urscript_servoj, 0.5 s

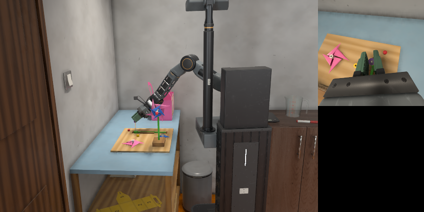R joints -63 49 94 -76 -32 -134, 248 584 110, -18 78 -60, 97 23 1, 16. Torso joints 528. Base. Camera -1595 467 700, 96 -2 -27, -3 -100 -3
servoj([-1.1024, 0.8542, 1.6427, -1.3196, -0.5540, -2.3427])
rq_move(212)
set_torso([0.528])
set_base([0.000, 0.000, 0.0000])

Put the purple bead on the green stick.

servoj([-1.0988, 0.8921, 1.6341, -1.2661, -0.5736, -2.4048])
rq_move(255)
